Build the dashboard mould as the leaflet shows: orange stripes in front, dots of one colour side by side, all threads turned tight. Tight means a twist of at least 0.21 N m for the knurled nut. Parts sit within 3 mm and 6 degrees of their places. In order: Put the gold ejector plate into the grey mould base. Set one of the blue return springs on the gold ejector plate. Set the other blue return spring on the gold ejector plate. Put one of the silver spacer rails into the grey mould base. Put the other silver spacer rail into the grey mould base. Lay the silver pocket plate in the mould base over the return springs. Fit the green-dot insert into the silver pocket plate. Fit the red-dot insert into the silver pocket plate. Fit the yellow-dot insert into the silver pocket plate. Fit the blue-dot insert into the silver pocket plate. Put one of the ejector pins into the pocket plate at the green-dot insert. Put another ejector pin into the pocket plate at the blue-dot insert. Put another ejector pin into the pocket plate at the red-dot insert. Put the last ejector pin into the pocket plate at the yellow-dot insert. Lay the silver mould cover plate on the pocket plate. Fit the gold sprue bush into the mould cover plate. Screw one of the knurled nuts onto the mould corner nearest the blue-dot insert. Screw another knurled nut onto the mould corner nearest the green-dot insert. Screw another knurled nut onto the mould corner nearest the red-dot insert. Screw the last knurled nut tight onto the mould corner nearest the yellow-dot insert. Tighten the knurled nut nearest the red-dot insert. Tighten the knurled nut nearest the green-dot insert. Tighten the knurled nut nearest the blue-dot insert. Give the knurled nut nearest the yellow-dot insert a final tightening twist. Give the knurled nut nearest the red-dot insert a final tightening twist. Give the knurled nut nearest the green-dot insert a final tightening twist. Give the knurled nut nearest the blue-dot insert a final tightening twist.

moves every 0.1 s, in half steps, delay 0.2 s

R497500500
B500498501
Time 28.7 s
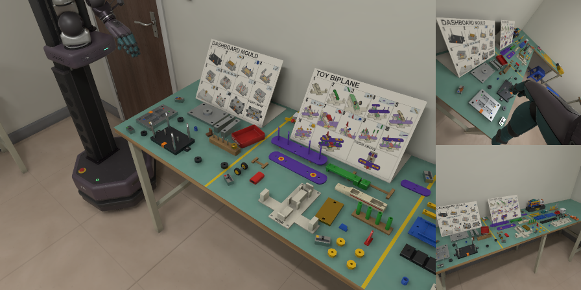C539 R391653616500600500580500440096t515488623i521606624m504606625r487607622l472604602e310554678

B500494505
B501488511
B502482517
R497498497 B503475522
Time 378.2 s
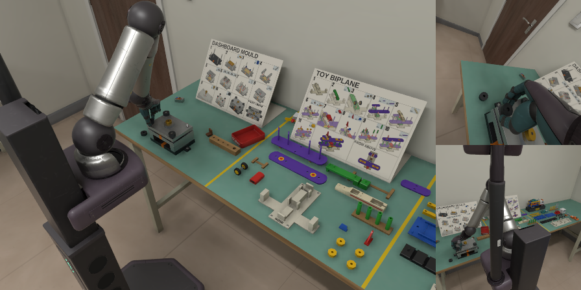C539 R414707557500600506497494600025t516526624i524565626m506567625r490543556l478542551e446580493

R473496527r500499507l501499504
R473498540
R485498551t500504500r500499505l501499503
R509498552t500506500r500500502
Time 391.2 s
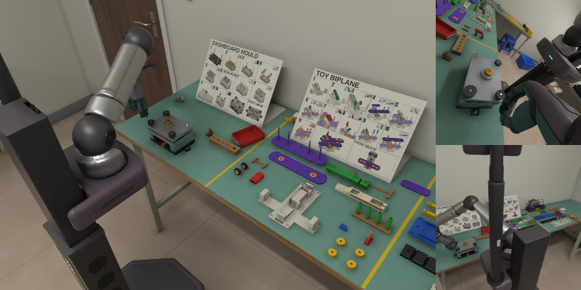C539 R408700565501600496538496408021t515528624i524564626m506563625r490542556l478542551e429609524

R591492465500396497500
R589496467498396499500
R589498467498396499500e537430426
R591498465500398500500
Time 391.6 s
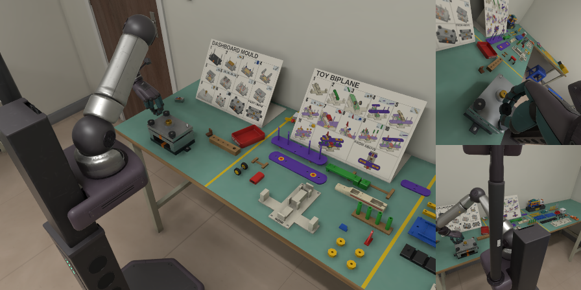C539 R423697560504600498584496445021t515528624i524564626m506563625r490543556l478542551e434596515

R593498465500398500500
R597500462501400498500
R595510463501404498500
R588526465501410498500
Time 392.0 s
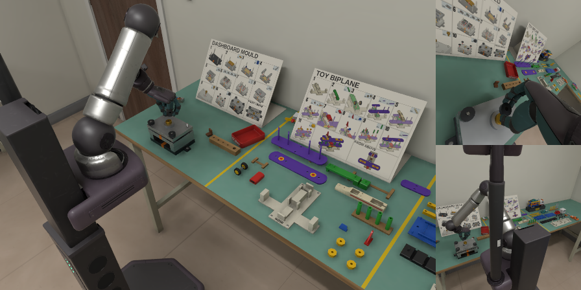C539 R439697555504600500600496502021t515528624i524564626m506563625r490543556l478542551e441585501

R564530470500430500500
R537522480500458500500
hold
R504502498
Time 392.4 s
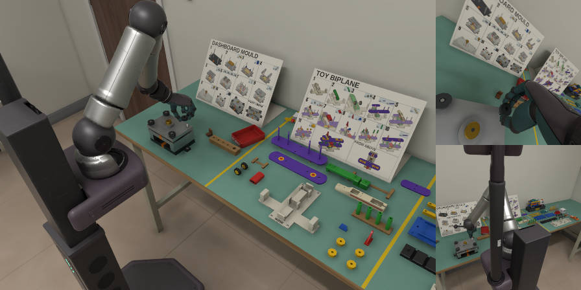C539 R453701549504600502587495549021t515528624i524564626m506563625r490543556l478542551e449578487

hold
hold
hold
hold
R500498497502500501500
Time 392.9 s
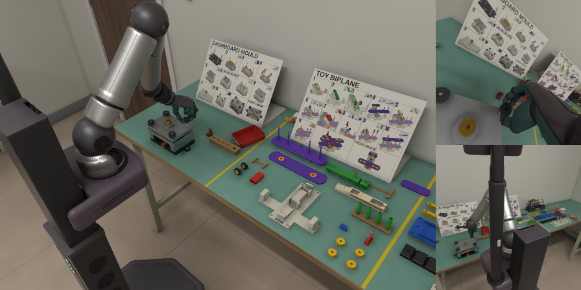C539 R454702549504600502585495552021t515528624i524564626m506563625r490543556l478542551e450578486

R499502494503500502500
R499506494
R499510494t501518495m500494498
R501512496
R500514497
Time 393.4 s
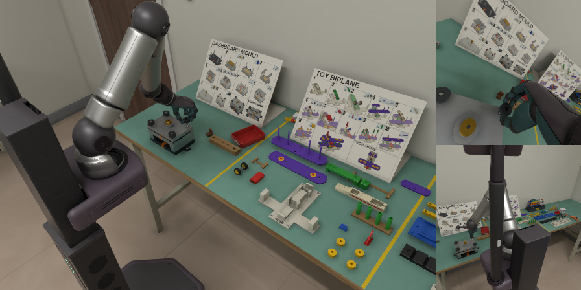C539 R454702549503600504585495552021t515528624i524564626m506563625r490543556l478542551e451579486

R500514497
R500514497
R500512497
R500510497
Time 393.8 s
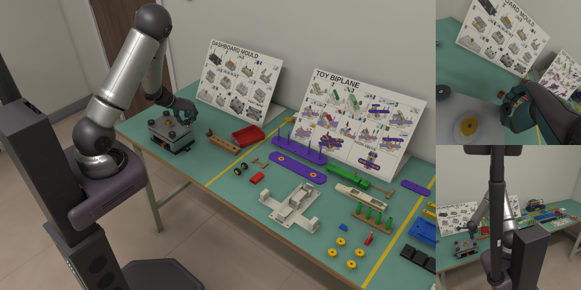C539 R454705549503600504585495552021t514528624i524564626m506563625r490543556l478542551e452581487

hold
hold
R500500497t502515496m500494498
Rt501507498i499495498m500497499
R500498497t500499500i500501500m500501500
